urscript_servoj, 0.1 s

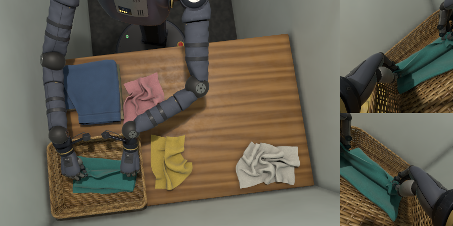R joints 56 17 -40 56 43 -40 4, 789 -133 63, 32 17 -93, 89 28 36, 0, tips 19 49 121, 23 62 127, 4 55 126, -12 48 121, -28 51 109. L joints 66 15 -74 69 11 -59 72, 751 57 68, 39 -1 -92, -92 -8 -39, 0, tips 17 -41 125, 22 -54 127, 4 -47 126, -13 -47 121, -28 -49 109. Torso joints 641. Base. Camera 579 216 1169, -9 -1 -100, -15 99 0
servoj([0.9851, 0.2921, -0.7053, 0.9749, 0.7423, -0.6980, 0.0644]) # right
rq_move(255) # right
set_thumb([0.019, 0.049, 0.121]) # right
set_index([0.023, 0.062, 0.127]) # right
set_middle([0.004, 0.055, 0.126]) # right
set_ring([-0.012, 0.048, 0.121]) # right
set_little([-0.028, 0.051, 0.109]) # right
servoj([1.1480, 0.2666, -1.2842, 1.2119, 0.1877, -1.0335, 1.2537]) # left
rq_move(255) # left
set_thumb([0.017, -0.041, 0.125]) # left
set_index([0.022, -0.054, 0.127]) # left
set_middle([0.004, -0.047, 0.126]) # left
set_ring([-0.013, -0.047, 0.121]) # left
set_little([-0.028, -0.049, 0.109]) # left
set_torso([0.641])
set_base([0.000, 0.000, 0.0000])

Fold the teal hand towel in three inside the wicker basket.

servoj([0.9742, 0.3023, -0.7068, 0.9920, 0.7551, -0.7148, 0.0588]) # right
set_thumb([0.021, 0.080, 0.100]) # right
set_index([0.019, 0.031, 0.112]) # right
set_middle([0.005, 0.041, 0.119]) # right
servoj([1.1361, 0.2697, -1.2866, 1.2255, 0.1875, -1.0438, 1.2539]) # left
rq_move(254) # left
set_thumb([0.022, -0.087, 0.096]) # left
set_index([0.018, -0.025, 0.111]) # left
set_middle([0.006, -0.034, 0.117]) # left
set_base([0.000, 0.000, -0.0001])
